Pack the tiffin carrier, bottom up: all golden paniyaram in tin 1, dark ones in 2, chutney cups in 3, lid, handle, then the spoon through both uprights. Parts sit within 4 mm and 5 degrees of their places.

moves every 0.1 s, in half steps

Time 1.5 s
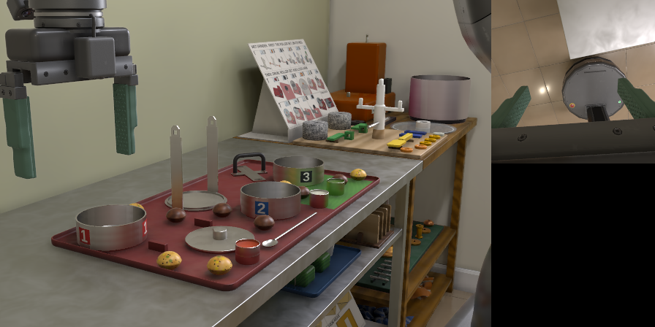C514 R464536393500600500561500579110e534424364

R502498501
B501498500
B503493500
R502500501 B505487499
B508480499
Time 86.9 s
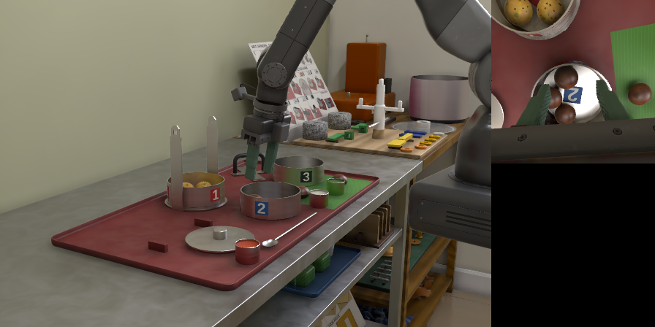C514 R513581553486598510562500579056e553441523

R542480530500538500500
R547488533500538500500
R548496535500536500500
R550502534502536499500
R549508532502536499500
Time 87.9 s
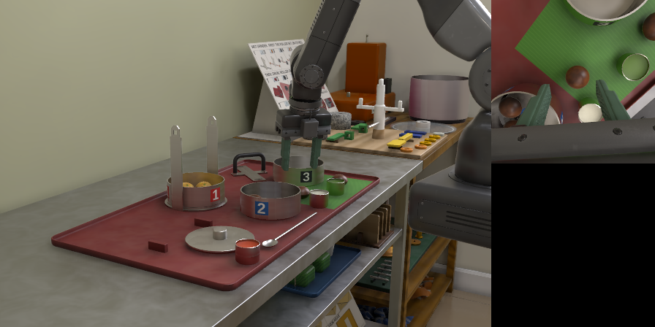C514 R535583570495599516596500526056e559439534

R508502503
hold
hold
hold
R503500500500502500500
R502500499
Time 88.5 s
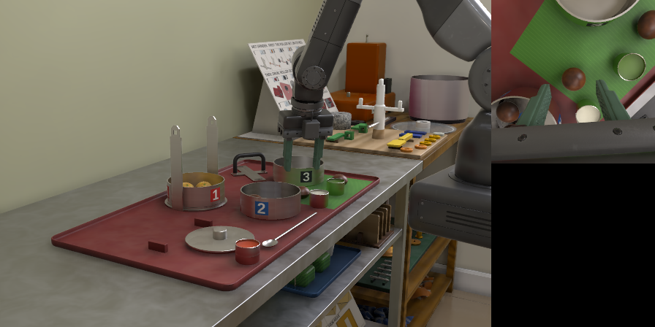C514 R536583570496599516597500523056e559440535

hold
hold
hold
R502506499
R502516499
R503532500
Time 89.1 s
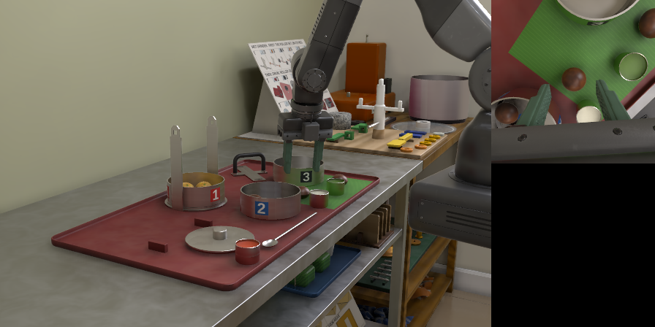C514 R536585570496599516597500523056e557441535

R503544503501500502500
R501544502
R502538499
R502532499e495528549
R502526499e503524550
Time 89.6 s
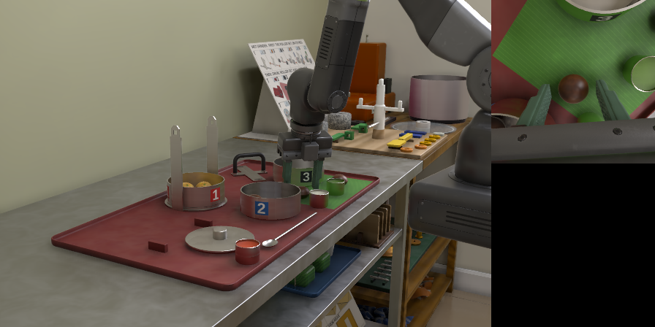C514 R536596570496598517597500523056e551450545

R503520497e504518539
R500510497e503510521
hold
hold
R500498500500498500482
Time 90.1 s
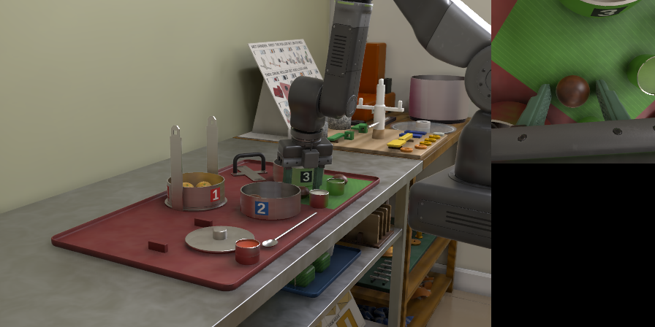C514 R536599570496598517597500523056e552452550

hold
R502498499500500500500
hold
hold
hold
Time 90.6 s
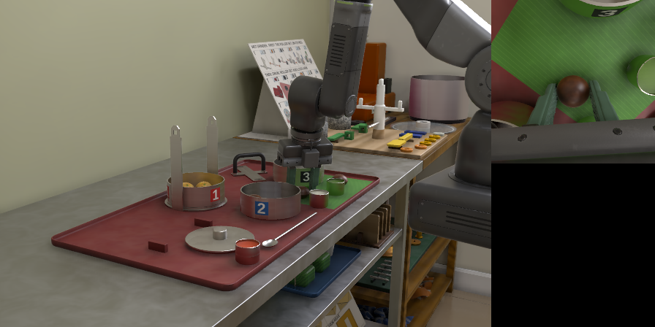C514 R536599570496599517597500524038e552452550

hold
hold
R501488502
R501476502500502500500e499482464
R500470500500510500500e495476449
R500470497502516499500
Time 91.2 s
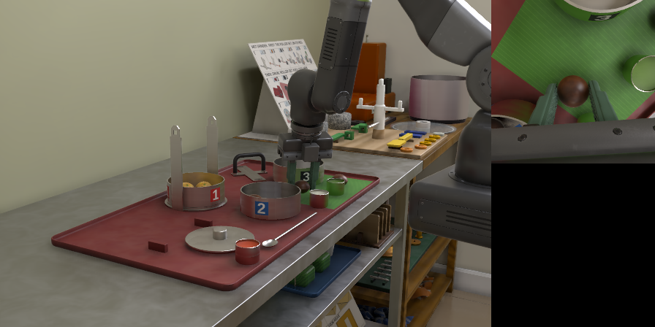C514 R536595571496598517598501521038e551449544

R499468493502522499500
R495460491500528500500
R490456485500534500500
R482458479500536500500
R478464474500538500500
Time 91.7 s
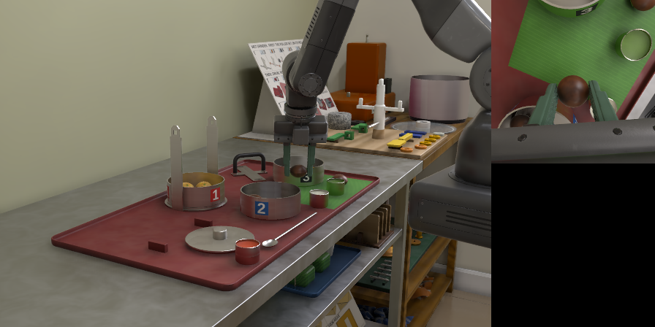C514 R534585567501598518600500494038e555442532

R472472471500538500500
R469478466500536500500
R467488465500536500500
R466496466500536500500
R468508469500536500500
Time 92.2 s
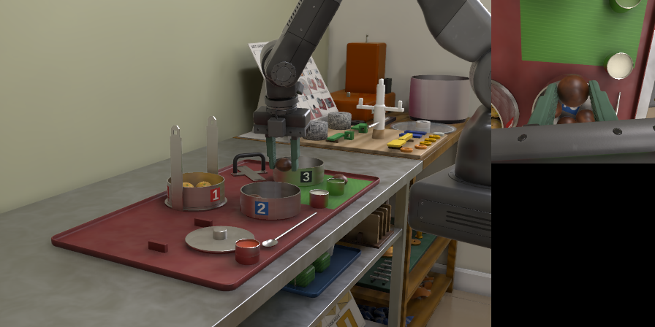C514 R525580559507598516592500460038e553440524

R475520474500536500500
R484530482500532500500
R494540490498524501500
R500550497498514501500
R500552500500504500500
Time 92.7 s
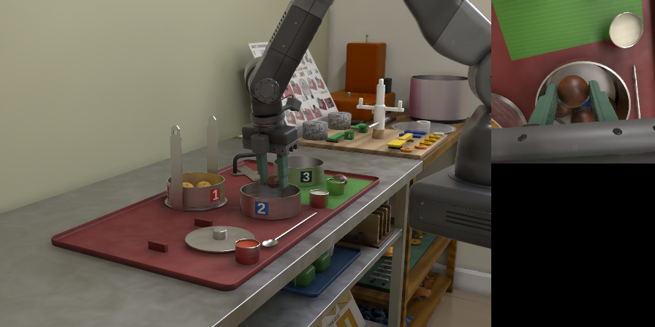C514 R521590554511598514579500438038e544448523

R500544500500496500500
R499530498500488500500
R496516498501478502500
R492508499500472503500
R492502499500470500500
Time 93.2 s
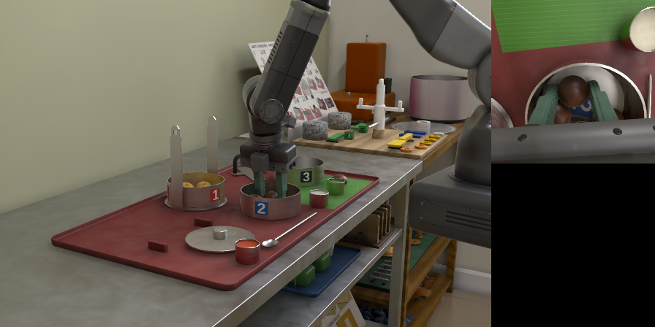C514 R519597554508598515587500450038e539454524

R493500498500472500500
R496500498500480500500
R499498498500490500504
R500498500500496500500
hold
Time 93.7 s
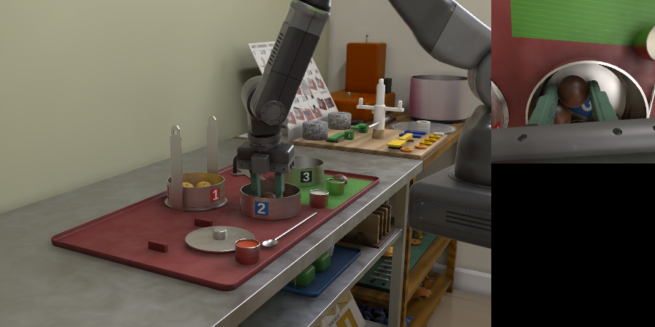C514 R517598554506598517593500464038e538454523

hold
hold
hold
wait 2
R502486499
R502472499
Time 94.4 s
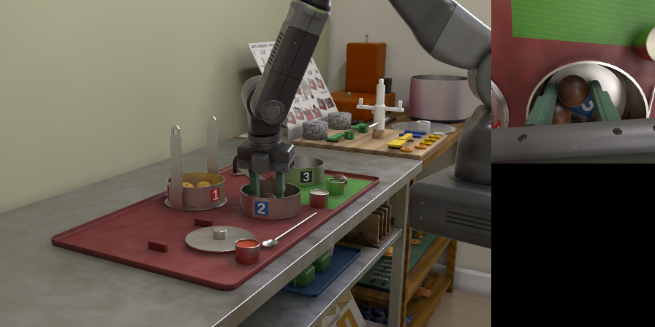C514 R517597554506598517593500464042e539453523

R503454500
R504442502500498500514
R512446508500494500500
R523456520500488500500
R542466540500482500500
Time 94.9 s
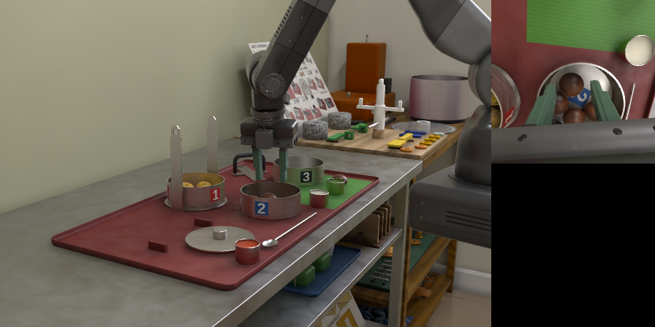C514 R519585555506598517594500467042e549444522

R561470556500480500500
R573480567500478500500
R578490573500476500500
R581500573500474500500
R580504571500474500500
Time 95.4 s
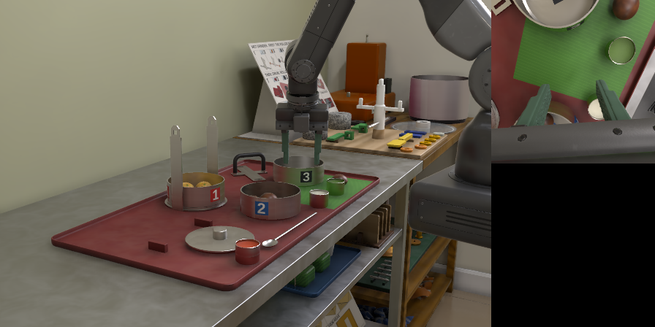C514 R538580574502599517599500490056e561438535

R578508573500476500500
R577510571502476499500
R572510565503478500500
R564508556501480502500
R546504542500486500500
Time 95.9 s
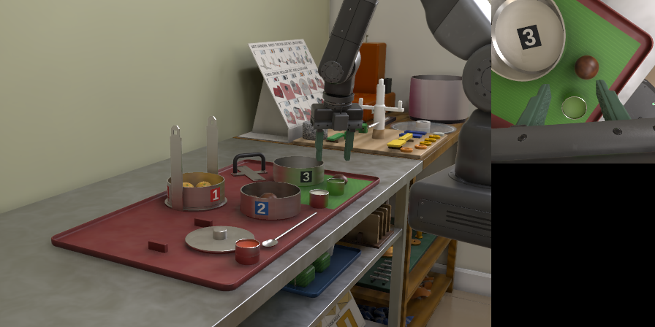C514 R558583592497598517599501511056e570439551

R528502526502490499500
R512500511
hold
hold
hold
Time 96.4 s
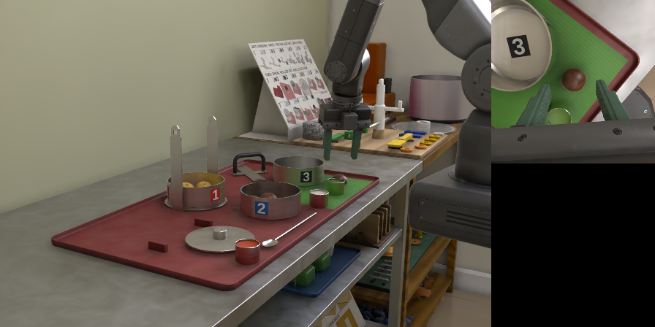C514 R562583596497598517599500516056e572440554

hold
R502506499
R502516499
R502532499
R503544500
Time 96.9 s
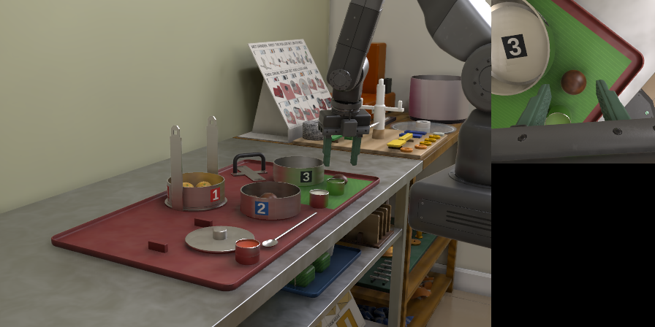C514 R562588596497598517599500516056e570443557

R503546500
R502534499e504530544
R499520496500500500500e516518537
Re513506518
R500500497
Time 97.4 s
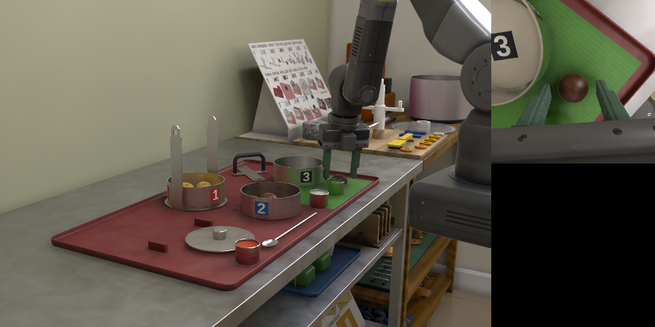C514 R562595595497599517599500516056e570449566

hold
hold
R502498499500500500497
hold
hold
hold
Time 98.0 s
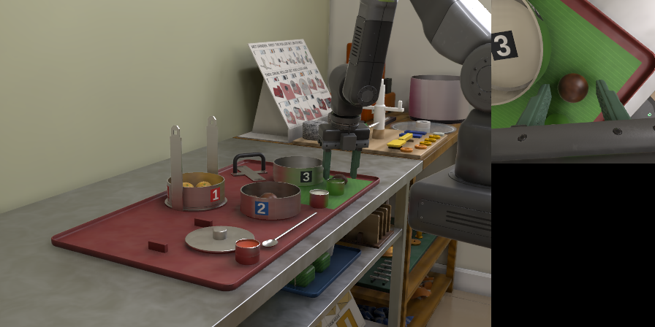C514 R562595595497599517599500516056e570449566

hold
hold
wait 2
Re491500492
Re484500487
R500500497e482502489
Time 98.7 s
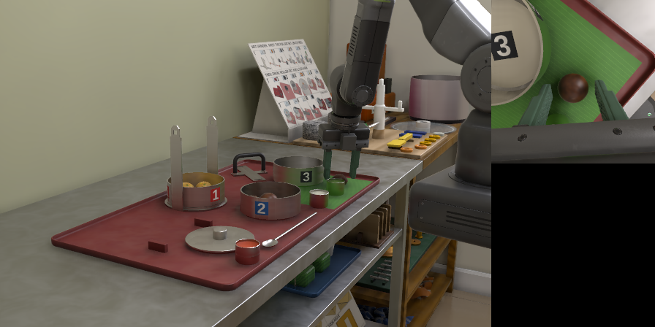C514 R562595595497599517599500515053e569449565

R503502500497500500500e482502489
R502504499e478504487
R499506496496500498500
R500506497496500498500
R502508499494500500500
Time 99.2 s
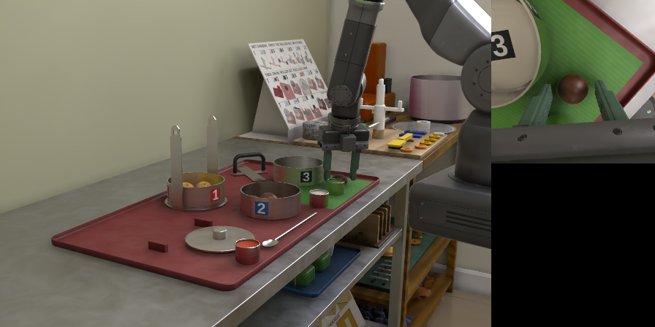C514 R562597595498599514599500515053e565450563

R500510500493500501500
R500508497493500498500
R500506497493500498500
hold
R502500499
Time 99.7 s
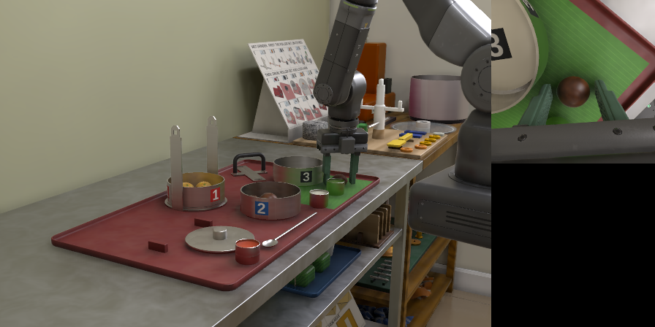C514 R562599595498600508599500516053e565452564

hold
R502500499500500500485
hold
hold
hold
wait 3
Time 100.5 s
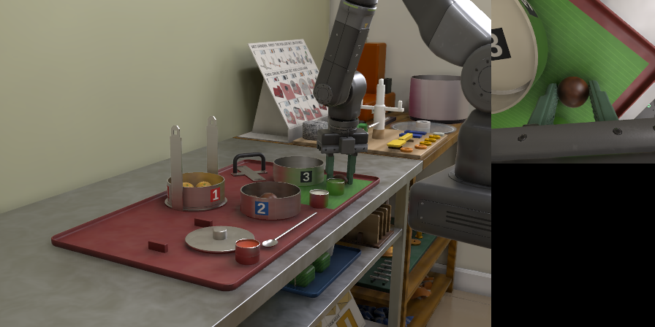C514 R562599595498600508599500516038e565452564

hold
R500486497
R500472497500502500500
R500458497503512500500
R499448496503524500500
R494442490503532500500
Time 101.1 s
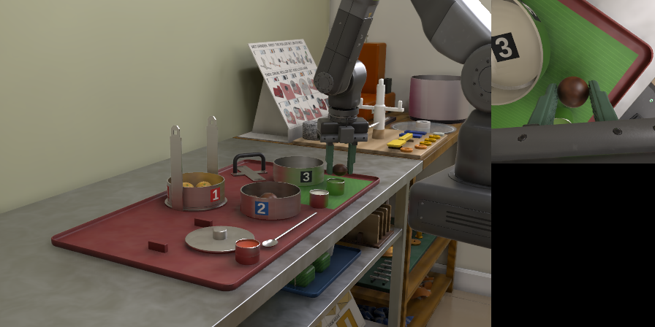C514 R561591595499600509600500506038e568445559

R489442484503536500500
R484448475502536499500
R480454470502536499500
R474462464503538500500
R469470458503538500500
